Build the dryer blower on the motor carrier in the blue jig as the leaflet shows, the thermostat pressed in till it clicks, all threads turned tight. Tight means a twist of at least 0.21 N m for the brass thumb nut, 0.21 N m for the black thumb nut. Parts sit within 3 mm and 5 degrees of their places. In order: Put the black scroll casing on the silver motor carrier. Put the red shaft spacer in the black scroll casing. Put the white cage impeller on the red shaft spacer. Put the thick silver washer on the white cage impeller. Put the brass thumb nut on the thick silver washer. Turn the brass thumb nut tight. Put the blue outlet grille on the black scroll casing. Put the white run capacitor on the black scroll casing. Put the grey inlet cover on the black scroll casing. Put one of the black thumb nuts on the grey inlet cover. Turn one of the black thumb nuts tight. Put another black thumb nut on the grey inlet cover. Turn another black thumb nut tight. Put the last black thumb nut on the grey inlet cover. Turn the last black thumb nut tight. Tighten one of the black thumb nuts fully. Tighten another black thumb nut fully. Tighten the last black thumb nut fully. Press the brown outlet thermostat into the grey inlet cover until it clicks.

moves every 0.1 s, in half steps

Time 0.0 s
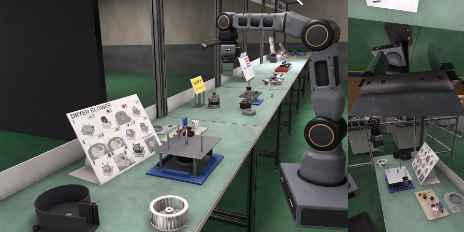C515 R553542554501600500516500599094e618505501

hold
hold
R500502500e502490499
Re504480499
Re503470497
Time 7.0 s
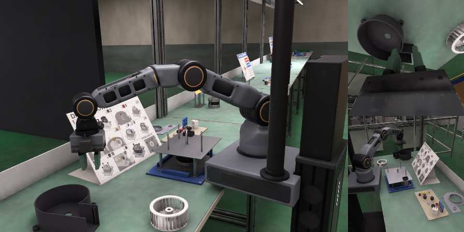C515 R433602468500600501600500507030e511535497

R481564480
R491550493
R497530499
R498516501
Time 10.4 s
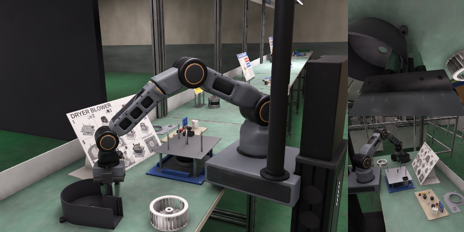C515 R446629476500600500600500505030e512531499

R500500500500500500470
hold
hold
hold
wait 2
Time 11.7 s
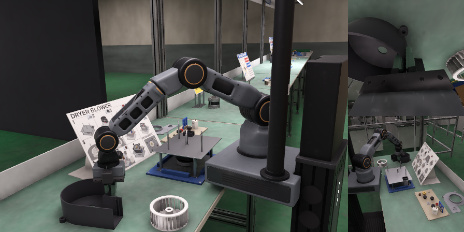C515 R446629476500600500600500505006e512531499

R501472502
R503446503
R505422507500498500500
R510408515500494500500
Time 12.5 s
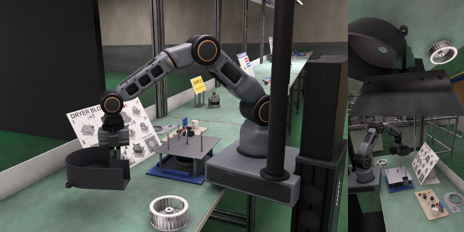C515 R451599484500600500598500517006e525512506

R550440571501472502500
R554454576500468500500
R556464581500468500500
R558472582500468500500
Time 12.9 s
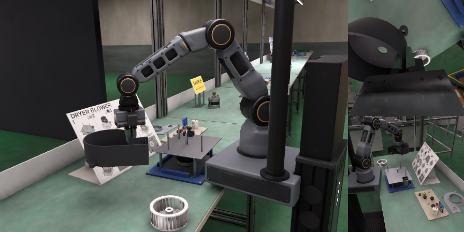C515 R461589497500600500593500536006e538501514

R559472584500466500500
R559474584502466499500
R557474583502466499500
R556474581500466500500
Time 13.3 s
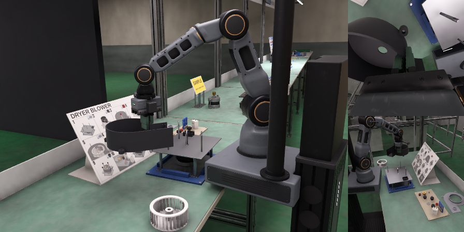C515 R475583517500600500579500561006e552494521

R559474584500466500500
R559474584500466500500
R558474582502466499500
R558474582502466499500
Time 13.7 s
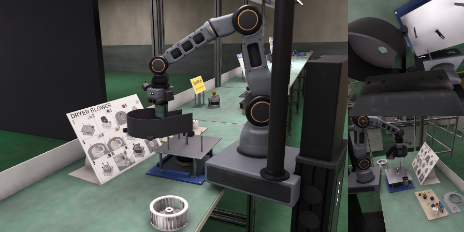C515 R488577535500600500561500580006e565491524

R559472584500466500500
R558472582500468500500
R557474585502466499500
R557476585502466499500
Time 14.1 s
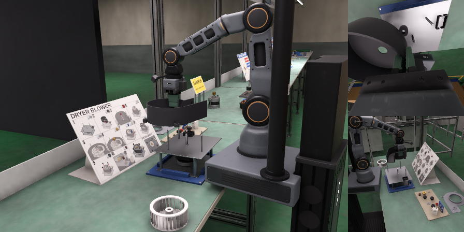C515 R501571553500600500538500592006e574490523

R556482581502468499500
R550510571502472499500
R539538555500478500500
R521548532499486498500
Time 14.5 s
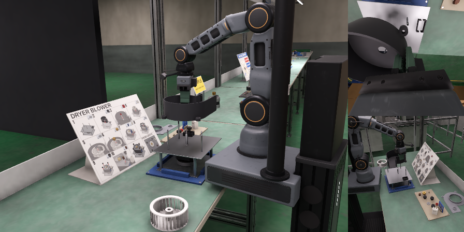C515 R511573568499600500518500598006e576490523

R508542514
R501528504
R501514502
hold
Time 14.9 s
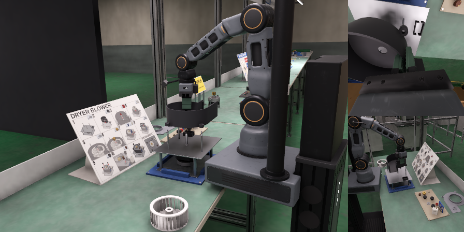C515 R513579570500600500516500599005e573490525

hold
hold
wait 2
R499508496
R498516494
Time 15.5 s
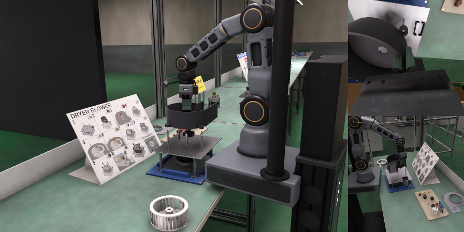C515 R512581569500600500516500599005e573490525

R499520496
R499520498
R502522499
R500528500
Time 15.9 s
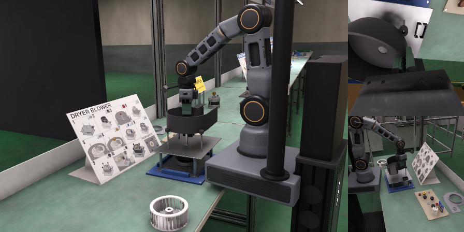C515 R512586569500600500516500599005e571490526

R500540500
R500548500
R500552500
R500550500497500499500
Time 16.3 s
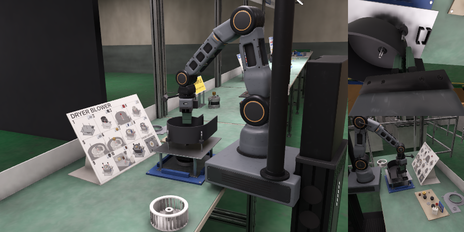C515 R512597569500600500516500599006e566491530

R500548500
R500542500
R500528500
R500512500
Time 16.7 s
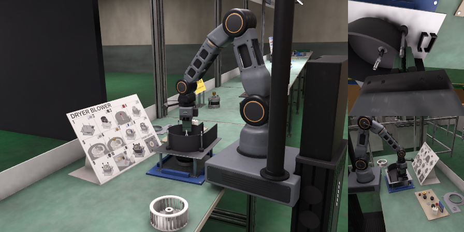C515 R512605569500600500516500599006e560493534

R500504500
hold
hold
R500502500500500500514
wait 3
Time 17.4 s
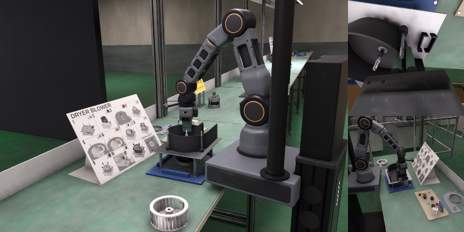C515 R512605569501600500516500599008e559493535

hold
hold
hold
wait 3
R500486500
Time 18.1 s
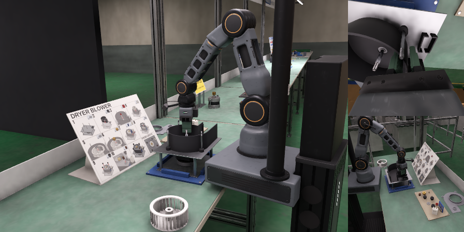C515 R512605569501600500516500599020e559493535

R500470500
R500444500
R500428504500502500513
R499432530500514500500
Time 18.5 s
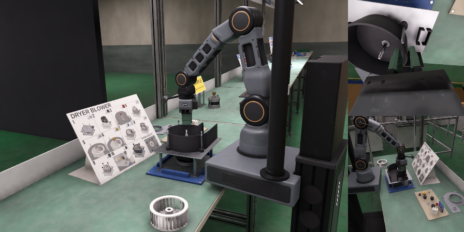C515 R512594569500600500516500599020e566491530

R497454564500526500500
R493484591500536500500
R493508602500540500500
R492518604500542500500
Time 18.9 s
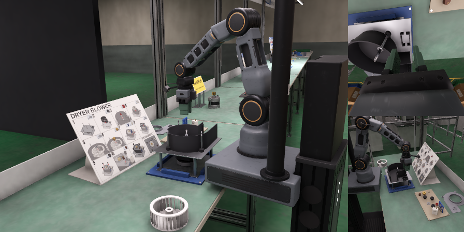C515 R511589586500600499539500592033e562493537

R493518606502544499500
R493518608502544499500
R495520605502542499500
R493520606503542501500
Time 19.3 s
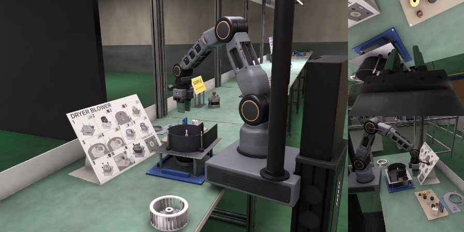C515 R510592606501600499564500577033e554499551

R493520606501544502500
R493518606501544502500
R493518606502544499500
R493520606502544499500
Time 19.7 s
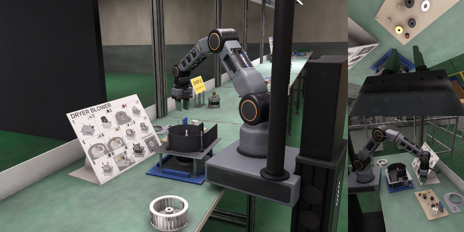C515 R508597632500600500587500549033e549511567

R493522606501542502500
R493524606501542502500
R493530602502542499500
R494548582502534499500
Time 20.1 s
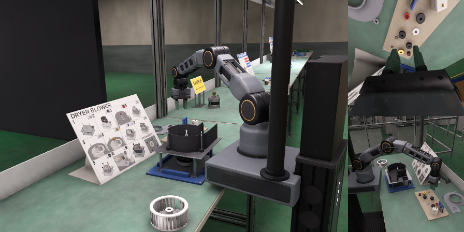C515 R507602654500600500598500520033e545529582

R496564560503524501500
R497564536501514502500
R498552516
R498534505502502499500
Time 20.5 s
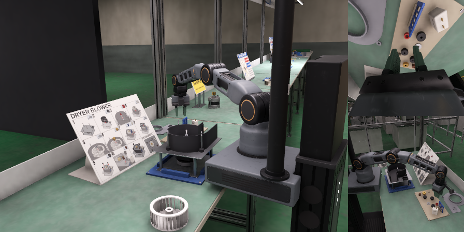C515 R507613663500600499600500508033e544546589

R498516501
hold
R500502500
hold
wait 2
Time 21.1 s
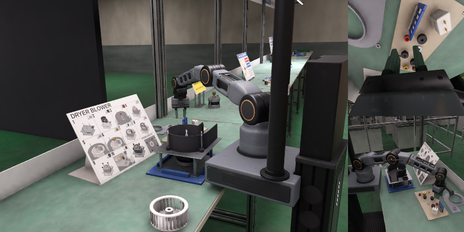C515 R506616663500600500600500508033e543547589

R500510500
R502524499
R502540499
R502548499
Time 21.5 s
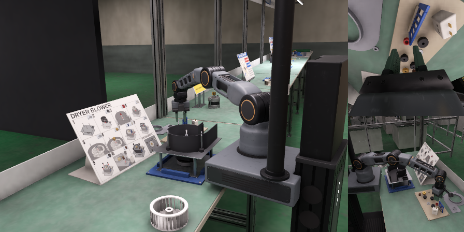C515 R507622663500600500600500508033e543548590

R503552501
R503550501
R503542501
R502534499
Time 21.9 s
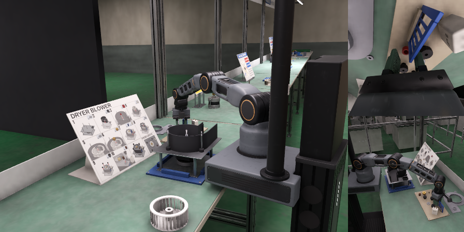C515 R507632663500600500600500508033e543554591

R500522500
R498510501
hold
hold
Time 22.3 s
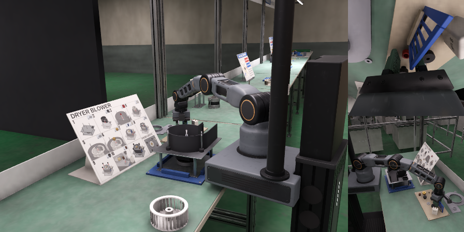C515 R507635663500600500600500508033e543556591

R500500500498500501467
hold
hold
hold
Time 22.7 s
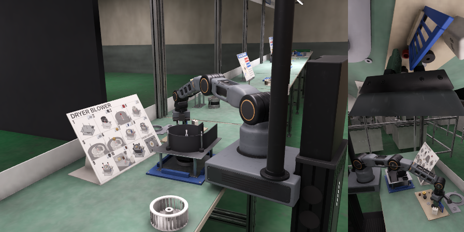C515 R507635663500600499600500508022e543557591

hold
hold
hold
hold
R502486499
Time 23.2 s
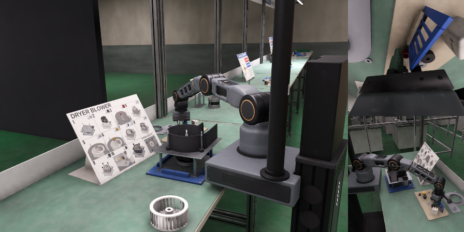C515 R507634663500600499600500508018e543557591

R502470499
R500442500
R499418498
R501400491500498500500
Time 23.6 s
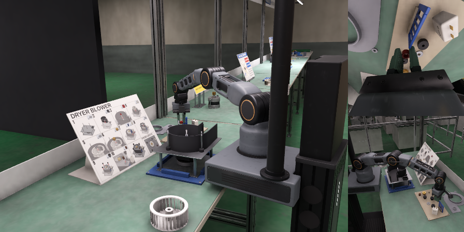C515 R507620663500600500600500508018e543549590

R502398482500494500500
R501410459500488500500
R502428430499482498500
R504450406499476498500
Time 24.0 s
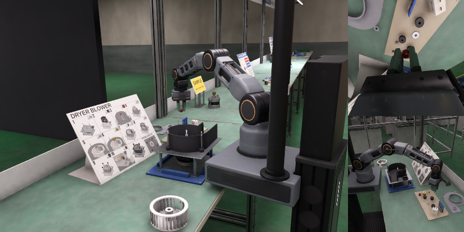C515 R507604654500600500599500516018e545529582

R504466397500474500500
R503474393498472501500
R503476393497472499500
R502478392499470498500
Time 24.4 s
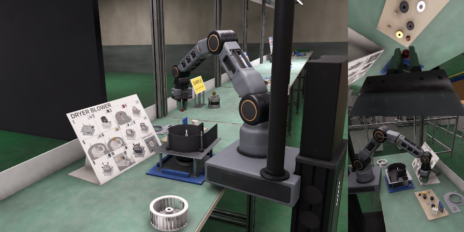C515 R508596629500600500592500539018e549510566

R503476393499470498500
R504476395497472499500
R505476393497472499500
R503476393498472501500
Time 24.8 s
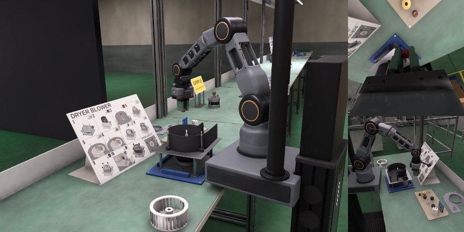C515 R509592609500600500583500555018e554499551

R502476392498470501500
R503476393497470499500
R504476395499472498500
R502476396500472500500
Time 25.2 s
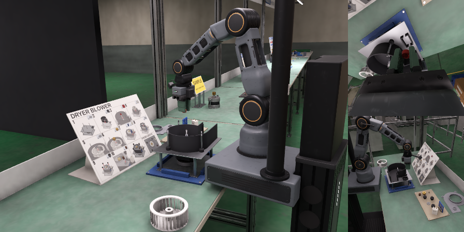C515 R510586586501600500570499572018e563492535

R502476392498472501500
R503476393497472499500
R504482395497472499500
R501506405498474501500
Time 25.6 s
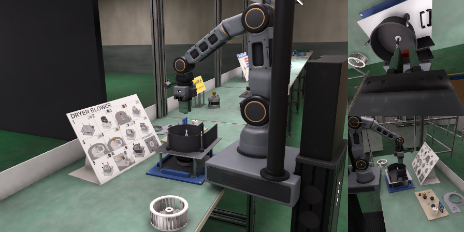C515 R510581563501600500553499585018e574490524

R501532422498478501500
R501548452497486499500
R499548481
R497532497
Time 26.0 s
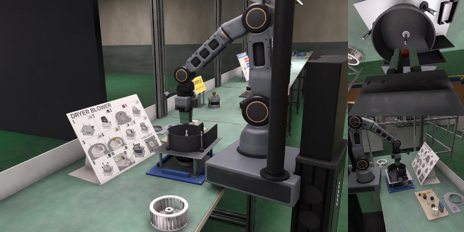C515 R511591552501600499543500590018e573490524

R497516499
hold
hold
hold
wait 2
